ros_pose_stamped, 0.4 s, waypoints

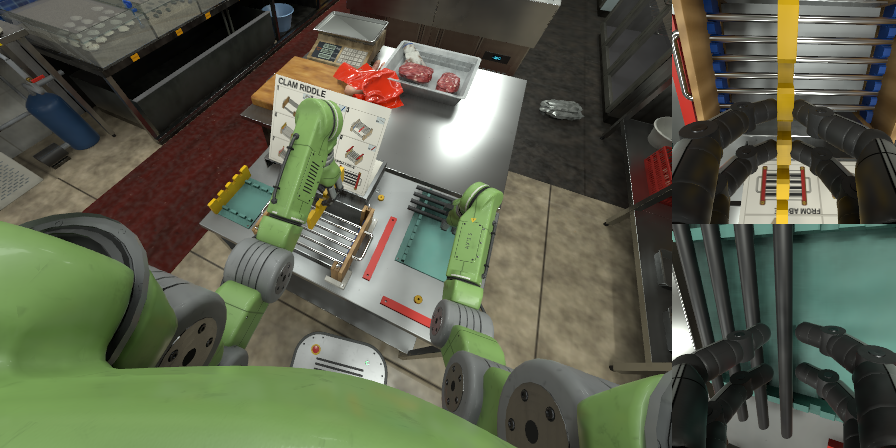R 612 -274 60, 36 -9 -93, -90 22 -38, 18, tips 18 -17 146, 18 17 147, -18 17 147, -18 -17 147. L 503 146 215, 0 1 -100, 24 97 1, 6, tips 18 11 145, 18 -11 146, -18 -11 145, -18 12 145. Base. Head 13 60. Camera 99 15 788, 49 11 -87, 23 -97 0
right_pose: {position: {x: 0.6117, y: -0.2738, z: 0.0601}, orientation: {x: -0.608, y: 0.771, z: -0.150, w: 0.118}}
right_gripper: {position: 0.0180}
right_thumb: {thumb_x: 0.0184, thumb_y: -0.0171, thumb_z: 0.1464}
right_index: {index_x: 0.0184, index_y: 0.0168, index_z: 0.1467}
right_middle: {middle_x: -0.0184, middle_y: 0.0169, middle_z: 0.1468}
right_ring: {ring_x: -0.0184, ring_y: -0.0168, ring_z: 0.1465}
left_pose: {position: {x: 0.5027, y: 0.1461, z: 0.2150}, orientation: {x: 0.120, y: 0.993, z: 0.006, w: 0.002}}
left_gripper: {position: 0.0061}
left_thumb: {thumb_x: 0.0184, thumb_y: 0.0114, thumb_z: 0.1454}
left_index: {index_x: 0.0184, index_y: -0.0106, index_z: 0.1456}
left_middle: {middle_x: -0.0184, middle_y: -0.0106, middle_z: 0.1455}
left_ring: {ring_x: -0.0184, ring_y: 0.0115, ring_z: 0.1453}
base: {forward: 0.0000, left: 0.0000, turn_left: 0.000}
head: {pan: 0.228, tilt: 1.045}

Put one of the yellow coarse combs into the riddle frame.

right_pose: {position: {x: 0.6121, y: -0.2740, z: 0.0600}, orientation: {x: -0.608, y: 0.771, z: -0.150, w: 0.118}}
right_gripper: {position: 0.0179}
right_thumb: {thumb_x: 0.0184, thumb_y: -0.0166, thumb_z: 0.1463}
right_middle: {middle_x: -0.0184, middle_y: 0.0170, middle_z: 0.1462}
right_ring: {ring_x: -0.0184, ring_y: -0.0165, ring_z: 0.1466}
left_pose: {position: {x: 0.4580, y: 0.0622, z: 0.2199}, orientation: {x: 0.121, y: 0.993, z: 0.001, w: 0.002}}
left_gripper: {position: 0.0000}
left_thumb: {thumb_x: 0.0184, thumb_y: -0.0046, thumb_z: 0.1374}
left_index: {index_x: 0.0184, index_y: 0.0134, index_z: 0.1336}
left_middle: {middle_x: -0.0184, middle_y: 0.0124, middle_z: 0.1335}
left_ring: {ring_x: -0.0184, ring_y: -0.0122, ring_z: 0.1333}
base: {forward: 0.0001, left: 0.0000, turn_left: 0.000}
head: {pan: 0.226, tilt: 1.042}
